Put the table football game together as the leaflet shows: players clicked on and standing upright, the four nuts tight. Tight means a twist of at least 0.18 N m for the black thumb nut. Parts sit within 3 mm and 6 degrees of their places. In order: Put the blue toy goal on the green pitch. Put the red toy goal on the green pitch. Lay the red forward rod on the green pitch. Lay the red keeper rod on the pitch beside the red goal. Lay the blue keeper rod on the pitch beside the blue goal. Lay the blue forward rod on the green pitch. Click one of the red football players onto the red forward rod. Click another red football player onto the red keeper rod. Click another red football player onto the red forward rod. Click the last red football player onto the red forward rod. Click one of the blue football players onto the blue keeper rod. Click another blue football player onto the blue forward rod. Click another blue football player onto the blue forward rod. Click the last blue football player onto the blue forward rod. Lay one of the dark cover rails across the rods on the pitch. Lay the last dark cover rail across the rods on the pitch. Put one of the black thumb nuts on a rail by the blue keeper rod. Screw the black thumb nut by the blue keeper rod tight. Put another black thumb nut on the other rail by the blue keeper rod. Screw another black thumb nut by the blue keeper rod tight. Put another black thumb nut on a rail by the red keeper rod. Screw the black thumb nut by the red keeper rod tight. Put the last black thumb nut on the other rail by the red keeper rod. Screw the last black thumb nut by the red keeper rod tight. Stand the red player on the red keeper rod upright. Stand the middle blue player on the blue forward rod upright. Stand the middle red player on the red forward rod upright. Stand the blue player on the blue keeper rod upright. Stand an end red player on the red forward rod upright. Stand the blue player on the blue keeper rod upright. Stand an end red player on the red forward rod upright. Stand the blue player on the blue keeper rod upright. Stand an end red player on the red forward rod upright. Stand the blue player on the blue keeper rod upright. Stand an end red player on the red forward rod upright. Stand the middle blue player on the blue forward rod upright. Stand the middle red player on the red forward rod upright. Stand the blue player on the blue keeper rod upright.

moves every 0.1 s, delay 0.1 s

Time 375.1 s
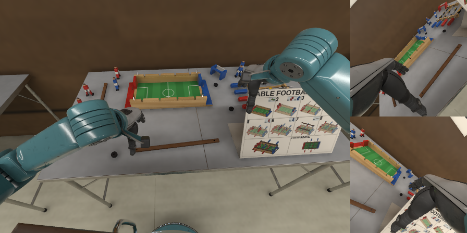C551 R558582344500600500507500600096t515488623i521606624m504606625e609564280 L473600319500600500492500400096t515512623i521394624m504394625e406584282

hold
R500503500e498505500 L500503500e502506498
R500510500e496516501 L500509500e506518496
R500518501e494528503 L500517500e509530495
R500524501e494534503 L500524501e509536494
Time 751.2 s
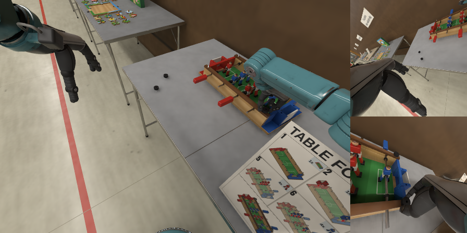C551 R591610356500600500599500487014t515526625i515565626m507545563e596554292 L449555329500600497492497400096t515512623i521394624m504394625e385539285

R500500501500452500500t500494499i500506499m500498503
R500501500500451500500m500498504
R500500500500450501500t500497500i500504500m499498507e538491471
R500500500500450501500t500501500m499500506
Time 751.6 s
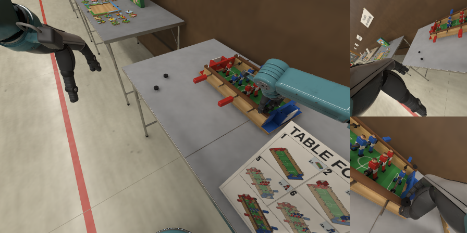C551 R591610357501600500579500561021t515520624i515570625m507543568e613552281 L449555329500600497492497400096t515512623i521394624m504394625e385539285

R500499501500450501500m500501506
R499500501500451501500t500502500m500500502
R499499501500451501500m500500502e519490479
R499499500500452501500
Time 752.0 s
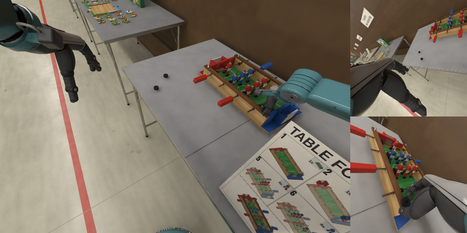C551 R591610357501600499519501598020t515522624i515571626m506543573e623548271 L449555329500600497492497400096t515512623i521394624m504394625e385539285

R500499501500456501500m500501502e508489492
R501499501501461501500m500501501
R500499502501463501500
R498499501501463501500
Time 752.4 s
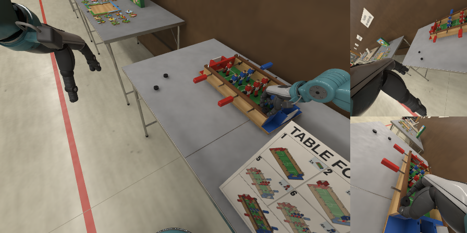C551 R591610356501600499467501594021t515522624i514572626m506543574e625546269 L449555329500600497492497400096t515512623i521394624m504394625e385539285

R495499500500463501500
R493499499499460501500i502497499
R492500497499454501500
R493500497500461501500i501498500
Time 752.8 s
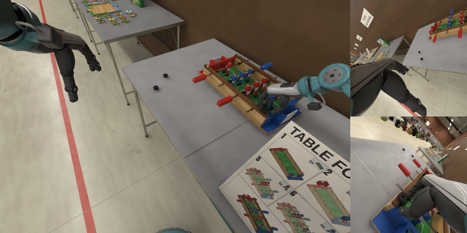C551 R591610357500600500422500562020t515523624i515571625m506544574e618550276 L449555329500600497492497400096t515512623i521394624m504394625e385539285

R498500499500479501500
R500500500i499501500
hold
hold
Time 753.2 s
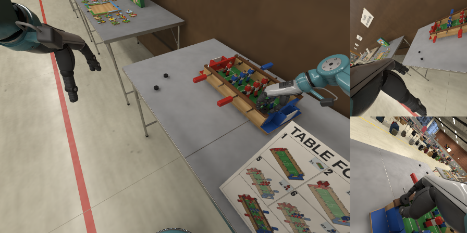C551 R590610357499600500408499539020t515522624i515571625m506544574e614551281 L449555329500600497492497400096t515512623i521394624m504394625e385539285

hold
R500486500t500497500i500503500
R500474499500499499500
R499480497500495499500
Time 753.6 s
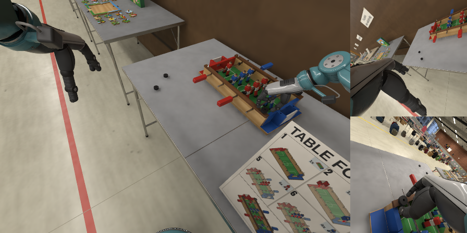C551 R590603356500600500407500538024t515520624i515573625m506544574e615549280 L449555329500600497492497400096t515512623i521394624m504394625e385539285

R497494496499492499500
R497501498499494500500
R499501499
hold
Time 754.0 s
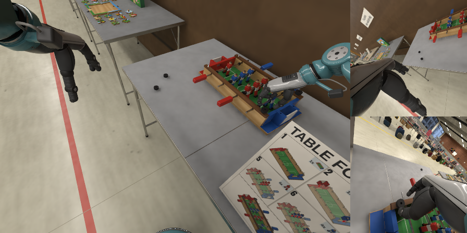C551 R590603355501600500405501531024t515520624i515574625m506544574e614548281 L449555329500600497492497400096t515512623i521394624m504394625e385539285

hold
hold
R499507500
R499513500501499500500
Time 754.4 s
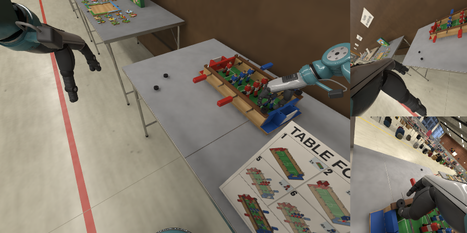C551 R590604355501600500405501531024t515520624i515574625m506544574e614548281 L449555329500600497492497400096t515512623i521394624m504394625e385539285

R499516501
R499514501
R499509500
hold
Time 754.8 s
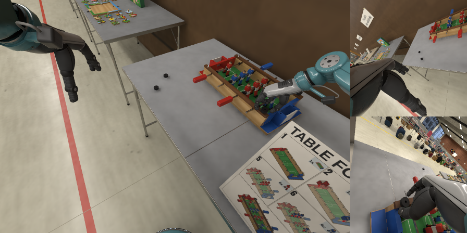C551 R589610355500600500405500530024t515520624i515574625m506544574e612551282 L449555329500600497492497400096t515512623i521394624m504394625e385539285

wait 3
Rt500505500i500496500
hold
Rt500505500i500496500
Rt500504500i500496500
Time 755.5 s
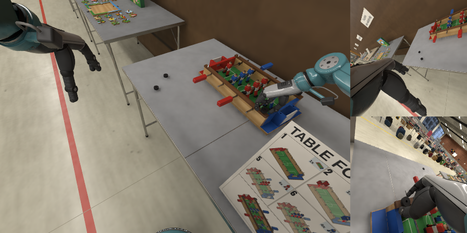C551 R589610355501600500405500530019t515524624i515571625m506544574e613551282 L449555329500600497492497400096t515512623i521394624m504394625e385539285

Rt500503500i500496500
Rt500503500i500496500
Rt500499500i500496500
Ri500496500
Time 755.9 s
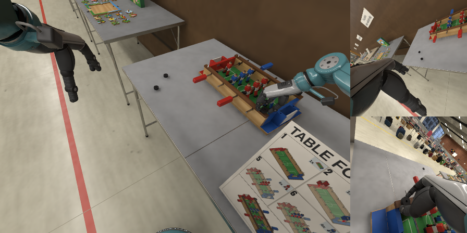C551 R589610355501600500405500530014t515527624i515566625m506544574e613551282 L449555329500600497492497400096t515512623i521394624m504394625e385539285

R500500500i500496500
Rt500501500i500499500
Rt501511498i501491497m500500499
Rt502521494i503481493m500500497
Rt503527490i505474489
Rm500500497
R500499500500508501500t503526491i505474489m500500497
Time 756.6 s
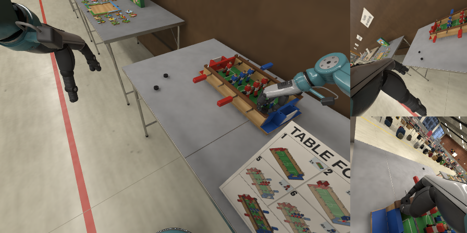C551 R589610355501600500405500530009t515529624i515563625m506544571e613551282 L449555329500600497492497400096t515512623i521394624m504394625e385539285

R500499501499522501500m500500497e517496483
R501500501500532501500m500500497
R501500501500535500500
R501500501500536500500m500500497
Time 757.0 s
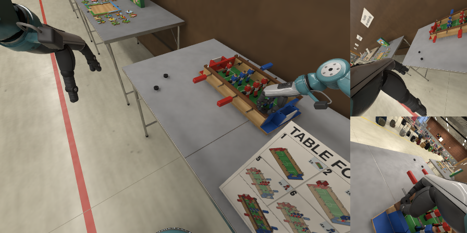C551 R589610356500600499424500565010t515529624i515562625m507544568e621550274 L449555329500600497492497400096t515512623i521394624m504394625e385539285

R501500501500536500500
R501500500501536500500t502527490m500500497
R501500500500536500500
R501500500500536501500
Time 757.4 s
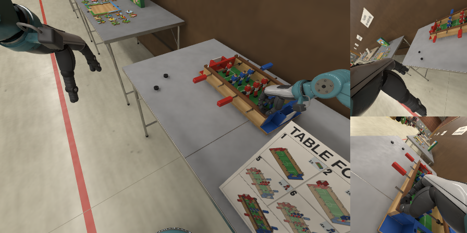C551 R589610356500600500467501594010t515529624i515562625m507544564e625546268 L449555329500600497492497400096t515512623i521394624m504394625e385539285

R501500500500536501500m500501498e499499502
R501500500501536500500
R502500500501537500500
R502500500500537500500
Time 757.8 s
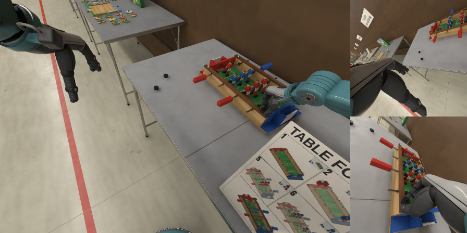C551 R590610356500600500518500598010t515529624i515562625m507545562e624547270 L449555329500600497492497400096t515512623i521394624m504394625e385539285

R502500500500536500500e486504517
R501500500500536499500
R501500500500536499500
R501500499500536500500
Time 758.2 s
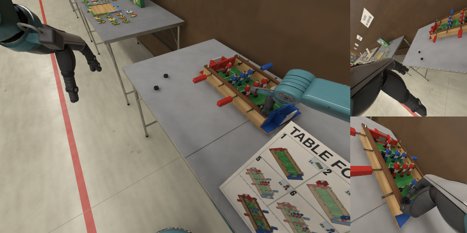C551 R590610356500600501570500571010t515529624i515562625m507545562e617550278 L449555329500600497492497400096t515512623i521394624m504394625e385539285

R501500499500536500500
R501500499500536500500e475503522
R501500499499535500500
R501500499499535499500
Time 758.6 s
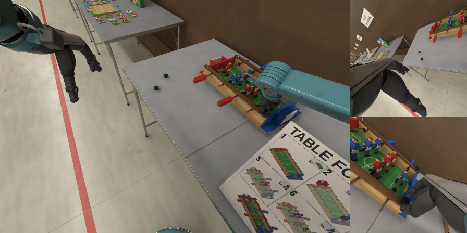C551 R590610356499600501595500533010t515528624i516562625m507545562e607552286 L449555329500600497492497400096t515512623i521394624m504394625e385539285

R501499499500536499500
R501500499500536499500
R501500499500535500500
R500500498500527500500
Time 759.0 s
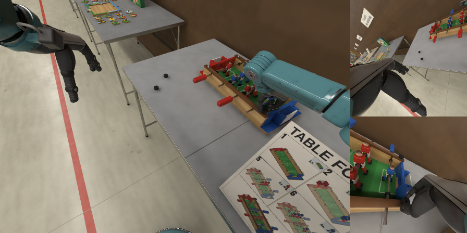C551 R590610355500600500598500481010t515528624i516562625m507545562e593554293 L449555329500600497492497400096t515512623i521394624m504394625e385539285

R500500499500514499500
hold
hold
hold
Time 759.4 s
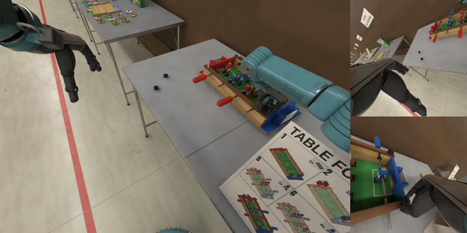C551 R590610355501600500595499468010t515528624i516562625m507545562e589554295 L449555329500600497492497400096t515512623i521394624m504394625e385539285

R500500500500500500500
hold
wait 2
R500500500500498500500t502517495i503485495
R500499500500497501500t500503499i500497499
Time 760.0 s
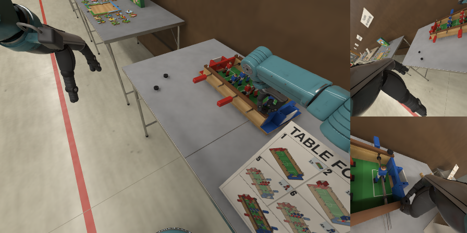C551 R590610355501600500595499467010t515528624i516562625m507545562e589554295 L449555329500600497492497400096t515512623i521394624m504394625e385539285

R501499500500496501500t500499500i500501500
R501500500500492500500t499499500i499501500
R500500501500475500500t500499500i500502500
R500500501500457500500t500499500i500502500
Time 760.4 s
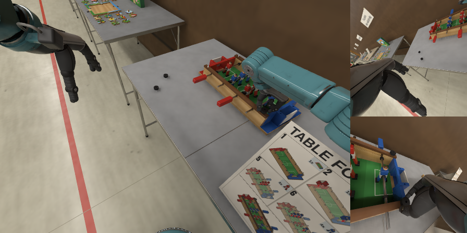C551 R590610356500600500599500484014t515526624i516564625m507545562e594554293 L449555329500600497492497400096t515512623i521394624m504394625e385539285

R501500500500449500500t500496500i500505500m500499503e545495475
R500500500500447500500i500505500m500498507
R499499501500447501500m500498508
R499500501500447501500m500500506e537490469
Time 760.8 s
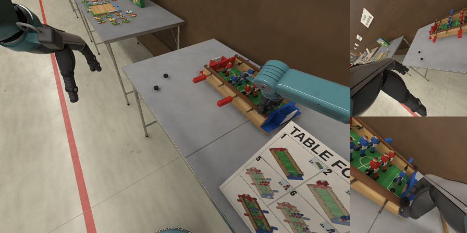C551 R590610356500600500583499556020t515522624i516570625m507543569e612552282 L449555329500600497492497400096t515512623i521394624m504394625e385539285

R499500501500446501500t500501500m499501505
R499499501500446501500
R499499500500448501500m500500502
R499500500500449501500i499500500e515487483
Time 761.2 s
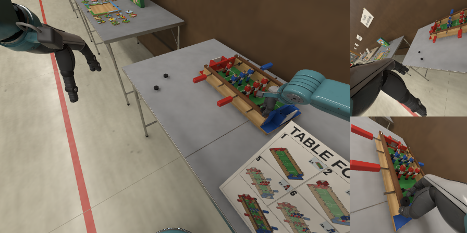C551 R590610356500600499520501598020t515523624i516570625m506544573e623548271 L449555329500600497492497400096t515512623i521394624m504394625e385539285

R500500501501454501500m500500501
R501498502501460501500
R500498502501463501500
R500499502501464501500
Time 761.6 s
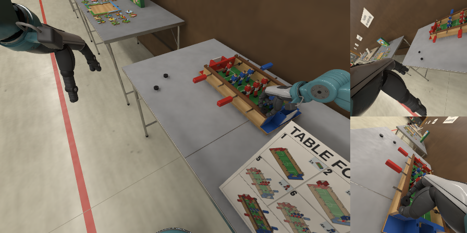C551 R590610356500600500453500588020t515523624i515571625m506543574e625546269 L449555329500600497492497400096t515512623i521394624m504394625e385539285

R500500501500464500500
R499499500500461500500e483515517
R499500500500455500500
R498501499500455501500
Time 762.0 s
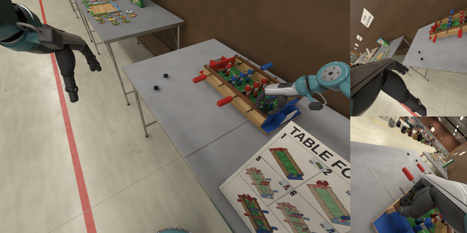C551 R590610356500600500412500547020t515523624i515571625m506543574e618551276 L449555329500600497492497400096t515512623i521394624m504394625e385539285

R498500500500471501500
R499499500500489500500
R501500499500498499500
hold
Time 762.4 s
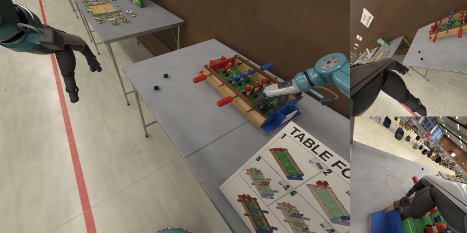C551 R589610356499600500405499531020t515523624i515571625m506543574e611552282 L449555329500600497492497400096t515512623i521394624m504394625e385539285

hold
hold
hold
Rt500505500i500495500
hold
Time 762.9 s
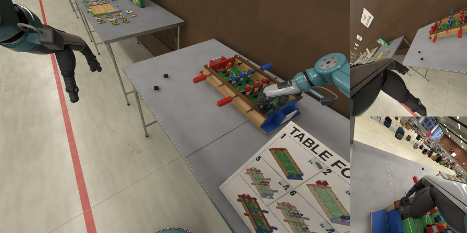C551 R589610356499600500405499531016t515525624i515568625m506543574e611552282 L449555329500600497492497400096t515512623i521394624m504394625e385539285

Rt500505500i500495500
Rt500499500i500495500
Rt500499500i501495500
Ri501495500
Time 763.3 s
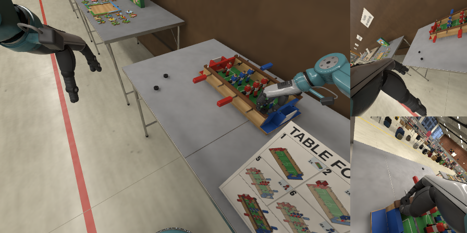C551 R589610356499600500405499531013t515526625i516563626m506543574e612552282 L449555329500600497492497400096t515512623i521394624m504394625e385539285

Rt500508498i501493498m500500499
R500500500t501519495i502484494m500500497
Rt502528490i504475489
Rt503528490i505474489m500500497
R500500500500509499500t503528490m500500497
R501500500500523498500m500500497
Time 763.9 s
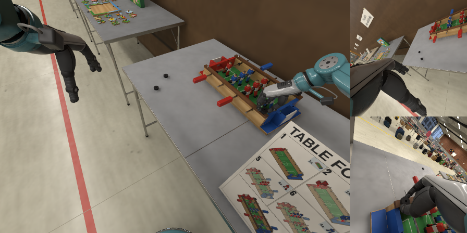C551 R589610356500600500406500535010t515528624i515562625m506544570e613552281 L449555329500600497492497400096t515512623i521394624m504394625e385539285

R501500499500533499500m500500497
R501500500501536500500i505474489m500500497
R502500500500536500500
R502500500500536500500m500500497
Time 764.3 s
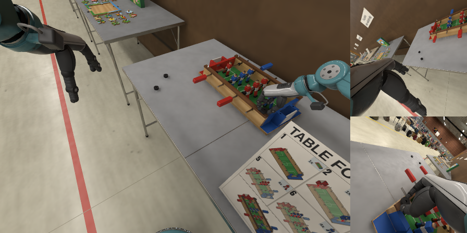C551 R589610356501600499435501576010t515529624i515562625m506544567e622550271 L449555329500600497492497400096t515512623i521394624m504394625e385539285

R501500500500536500500e511488488
R501500499501536500500m500500497
R501500499500536500500
R501500500500536501500
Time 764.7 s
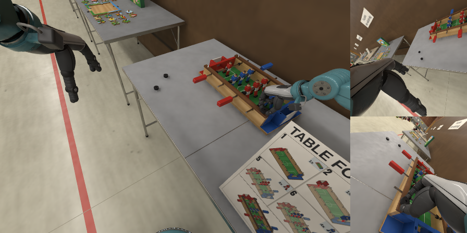C551 R590610356501600499481501598009t514529624i515562625m506544563e625547268 L449555329500600497492497400096t515512623i521394624m504394625e385539285

R501500500500536500500
R501500500500536500500
R501500500500536500500
R501500500500536500500
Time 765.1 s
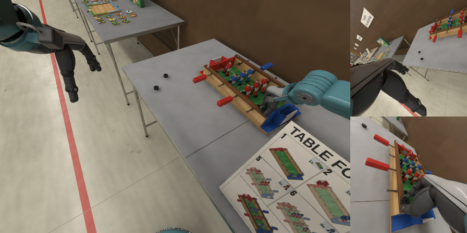C551 R590610356500600499526501596009t514529624i515562625m506544563e622550272 L449555329500600497492497400096t515512623i521394624m504394625e385539285

R501500499500536499500
R501500499500536499500e481504520
R501500500500536500500
R501500500500536500500
